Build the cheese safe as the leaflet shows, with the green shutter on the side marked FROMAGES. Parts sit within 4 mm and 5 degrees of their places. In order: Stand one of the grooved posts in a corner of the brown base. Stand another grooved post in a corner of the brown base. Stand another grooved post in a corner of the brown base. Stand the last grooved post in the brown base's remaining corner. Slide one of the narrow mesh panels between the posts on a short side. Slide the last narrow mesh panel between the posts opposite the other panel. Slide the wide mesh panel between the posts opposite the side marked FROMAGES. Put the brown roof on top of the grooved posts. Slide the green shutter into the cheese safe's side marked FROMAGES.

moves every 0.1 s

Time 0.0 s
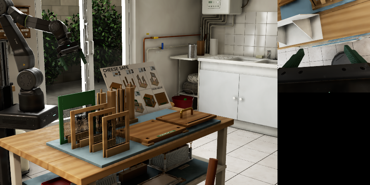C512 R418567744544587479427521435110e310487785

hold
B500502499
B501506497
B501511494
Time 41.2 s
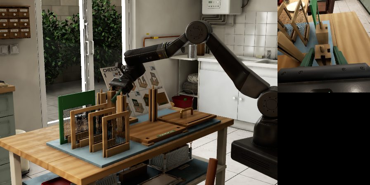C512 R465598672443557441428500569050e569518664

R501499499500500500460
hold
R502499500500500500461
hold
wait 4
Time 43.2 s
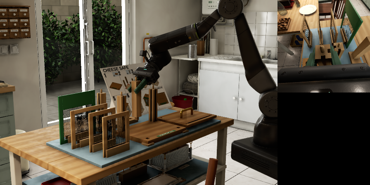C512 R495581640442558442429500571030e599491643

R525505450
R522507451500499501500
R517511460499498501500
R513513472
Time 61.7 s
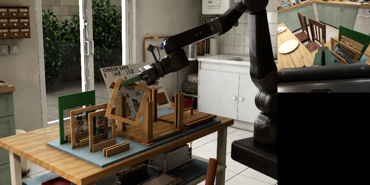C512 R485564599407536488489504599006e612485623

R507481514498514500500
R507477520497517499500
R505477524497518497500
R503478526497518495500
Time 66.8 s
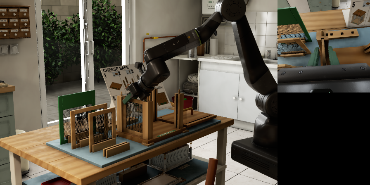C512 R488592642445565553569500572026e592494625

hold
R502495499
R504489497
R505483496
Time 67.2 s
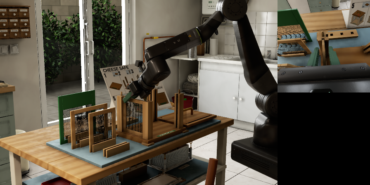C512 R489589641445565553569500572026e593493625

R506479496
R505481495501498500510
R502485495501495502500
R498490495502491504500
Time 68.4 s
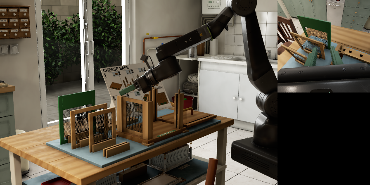C512 R482580634413547518521500598036e603488628

R491501491502482503500
R492501491501483503500e493502501
R494501491501485501500e493503496
R495502490501488499500
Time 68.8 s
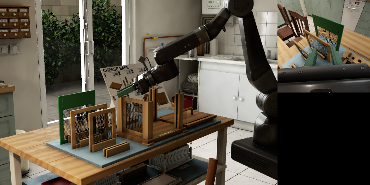C512 R479581629411545497497499600036e600489628

R494502490501488499500
R492502488501485499500
R491502486501483498500
R491503484502482496500
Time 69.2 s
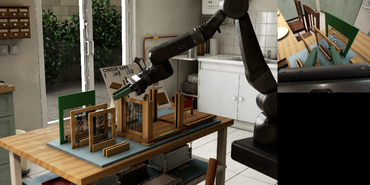C512 R475583624415548479474498597036e596491630

R491503483502482495500
R491502482502483495500
R492502482502483495500
R492501481503483495500
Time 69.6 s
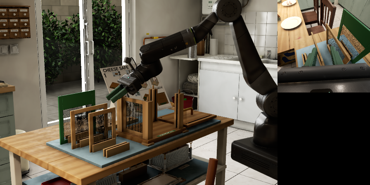C512 R471584616427555459450497587036e590494630

R491501482503483494500
R491501481503484494500
R493501483503485494500
R495500487502488496500
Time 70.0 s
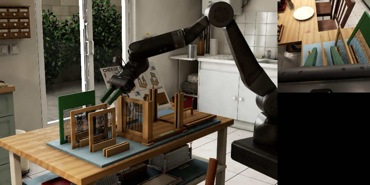C512 R467585608443563447431499573036e582499629

R497499492501493497500
R500499496500497499500
R501499499500499500500
hold
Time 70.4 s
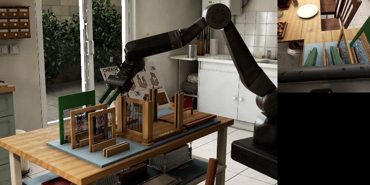C512 R466585607447564445428500569036e579501629

R501499500
R499502497
R493509491
R487516486
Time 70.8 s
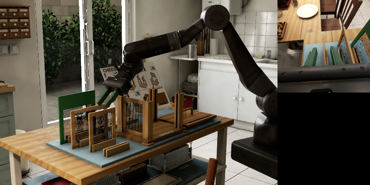C512 R465587605447564445428500570036e578502628

R485519484
R486518484
R487515486
R491511489
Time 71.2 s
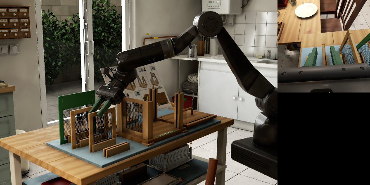C512 R457595598447565445428500569036e570508625

R496505495
hold
hold
R501500500500500500465
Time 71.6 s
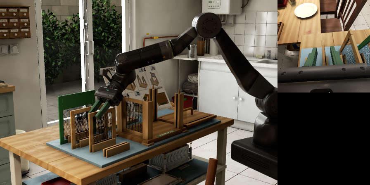C512 R457596597447564445428500570036e569510624

hold
hold
hold
hold
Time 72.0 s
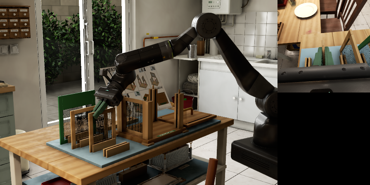C512 R456596597447564445428500570006e569510624

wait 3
R502491500
R502482500
R501475500
R501473500500501501500
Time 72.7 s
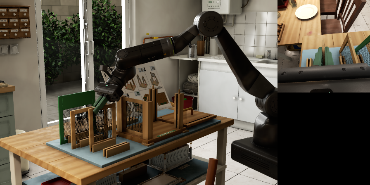C512 R457590597447564445428500570006e571508624

R503472504498504503500
R506473509496508505500
R508472514495512507500
R511472516494514509500
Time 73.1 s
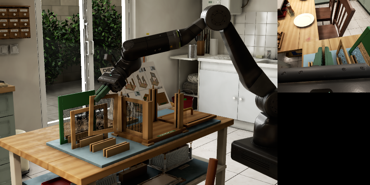C512 R458579601437558449436499577006e579501625

R513472517494514510500
R515473518494514510500
R516472519495515510500
R517472519495515509500
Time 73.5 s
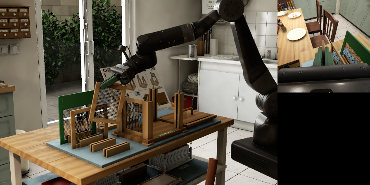C512 R464567608419543460455498589006e593493627

R518472519495516509500
R519472520495516509500
R520471521496516508500
R520471522496516507500
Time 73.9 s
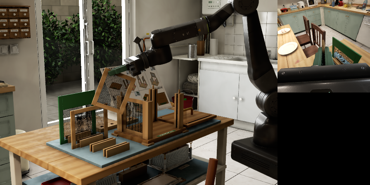C512 R472555617407530478477500597006e607487628

R521471523496517506500
R521473523496517505500
R517482518498513503500
R511489512499508501500e513498505
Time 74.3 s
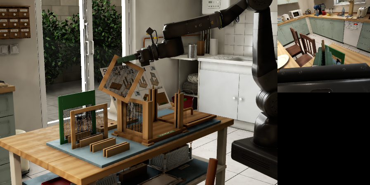C512 R480545626403522499500504600006e619483628

R507491509499505500500e509499507
R507489511499505500500e510499505
R508490509499505500500
R508492508499505500500
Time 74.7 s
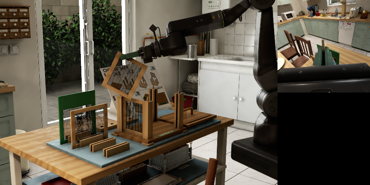C512 R483542630403523507508505600006e623483630

R509491509499505500500
R516490519499509498500
R525487530498515496500
R532489538498517493500
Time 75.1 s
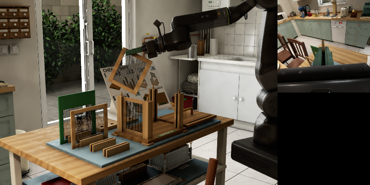C512 R489538638406526520522507597006e630481630

R534494540498517491500
R534499542498516489500
R535502543497515488500
R535505544496515488500
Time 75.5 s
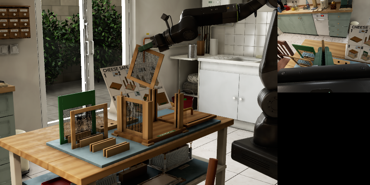C512 R504537655418541539545505589006e641481629

R535507544495514488500
R534509543494514487500
R534511541494514488500
R528512533495512490500
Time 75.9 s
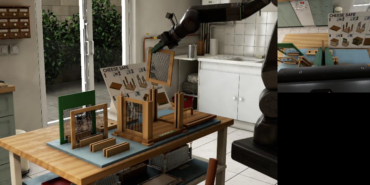C512 R517540671434556549561502579006e645481628

R521514525496509492500
R511514515498505496500
R504513506
R501508500
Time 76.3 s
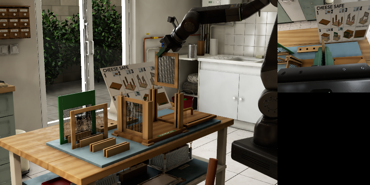C512 R524547680445564553569500572006e644481628

hold
R501500500500500499500
hold
hold
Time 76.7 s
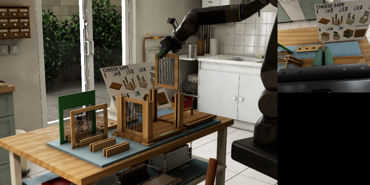C512 R524547680445565553569499572006e643481628

R500505501
R500510502500500501500
R500512502
R501510500
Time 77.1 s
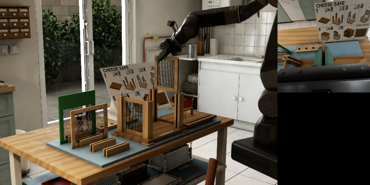C512 R524551681445564553569500572006e642481629

R501506499
hold
hold
hold
R501513501
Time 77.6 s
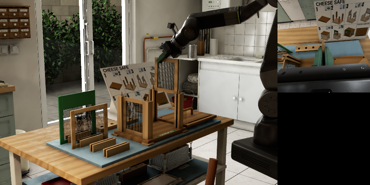C512 R524553680445564553569500572006e641481629

R500528501
R500542501
R501550500
R501554500
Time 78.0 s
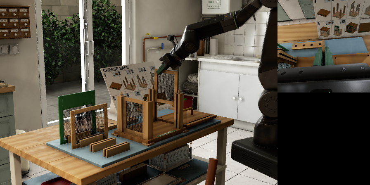C512 R524569681445564553569500572006e634481632

R501553499
R501544499
R501532500
R501521500
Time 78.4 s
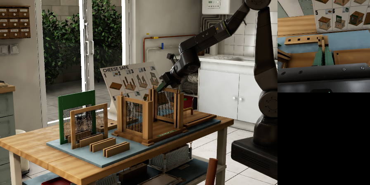C512 R524588681445564553569500572006e621483636

R501512500
R501505500
hold
hold
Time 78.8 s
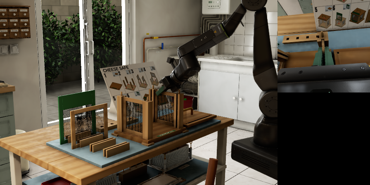C512 R524591680445564553569500572006e619484637

R501501500500500500520
hold
hold
hold
R501498500
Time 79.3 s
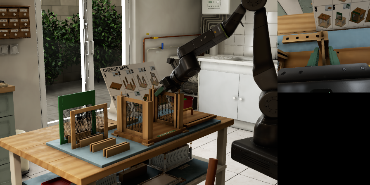C512 R524592680445564553569500572026e618484637

R503492498
R505485497
R506481496
R505480495500500500510
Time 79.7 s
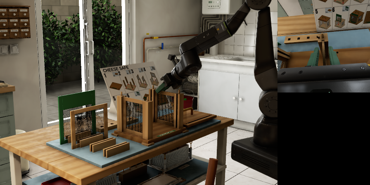C512 R526587679445564553569500572026e624483635

R501484493501497501500
R494488490502493502500
R487493487503488504500
R481495485504485505500
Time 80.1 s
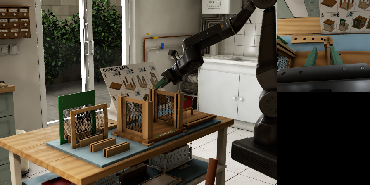C512 R523581675438561549562500579036e628482634

R477496483505484506500
R475497482504484506500
R474498481503484506500
R475497482502484505500
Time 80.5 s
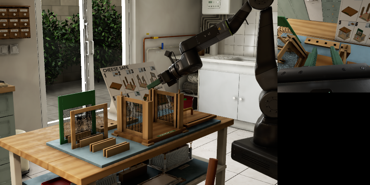C512 R512580667423552536542499591036e623483634

R479498485502486504500
R484497490501490503500
R487498491501491503500
R486497490501490502500e491503497
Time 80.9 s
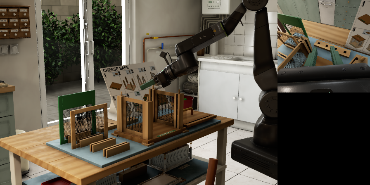C512 R504580662415548523525498597036e619484636

R479495487501487502500e487503496
R470492482501483502500
R469494481501482501500
R470493480501481500500
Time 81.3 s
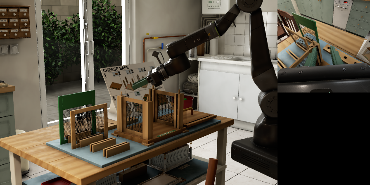C512 R493578655411546504503497600036e612485636

R469493479501481499500
R469495479501482498500
R470498479501482497500
R471500478502482496500
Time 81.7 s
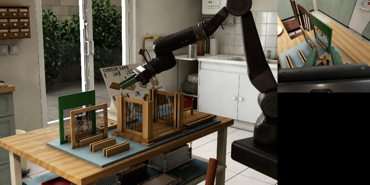C512 R479576646415549480475496597036e601489637

R472503476502482495500
R472506475502482494500
R473508476502482494500
R474510475502482495500
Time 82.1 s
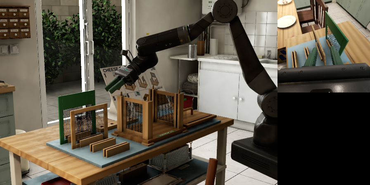C512 R467579636428557460450497586036e587497637

R475511474502483495500
R476511476502484495500
R482509481501487496500
R488506486501491498500
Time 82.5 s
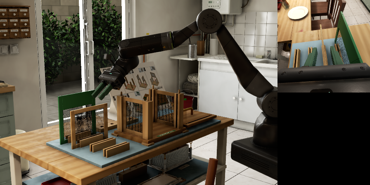C512 R456584626444563447431499572036e573507637

R495502493
R499500498500499500500
hold
hold
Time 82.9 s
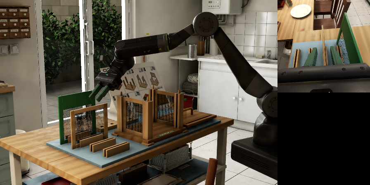C512 R454585624446564445428499570036e570509636

R495506493
R489513486500499500500
R485519482
R485518482499500500500
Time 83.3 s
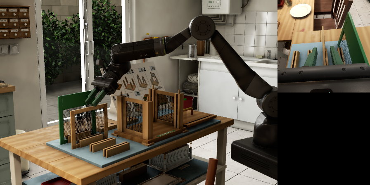C512 R450590619447564445428500569036e565513634

R487516484
R490513487500500500500
R495507493
hold
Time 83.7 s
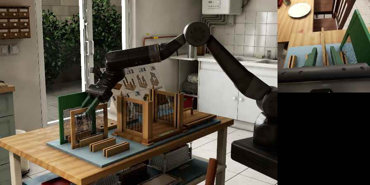C512 R445596614447564444428500569036e561518632

hold
R502498500500500500465
R501499500
hold
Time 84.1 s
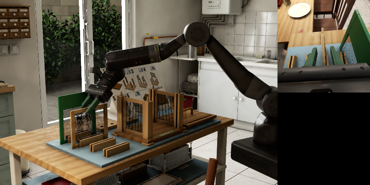C512 R445596614447564444428500569036e561518632

hold
hold
hold
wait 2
R502491500
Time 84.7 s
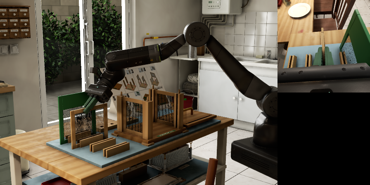C512 R445596614447564444428500569006e561518632

R502483500
R501475499
R502472501
R506469509501499501500
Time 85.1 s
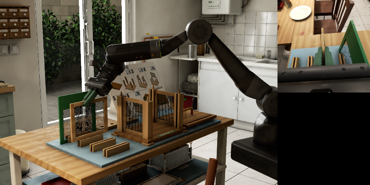C512 R445587614447564444428500569006e563515632

R511465519502498502500
R517464528503496502500
R521465534503496502500
R526467536502497502500
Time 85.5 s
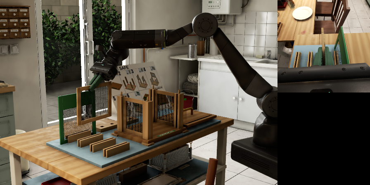C512 R451573625448565445425496566006e570509636

R529468535
R531468534
R532470533500500501500
R534471533500501502500
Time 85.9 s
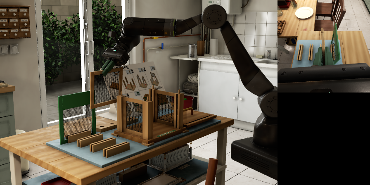C512 R464559640447564444424494565006e582500642

R535471532501502502500
R538472531501502500500
R540475529499502499500
R542479526498502498500
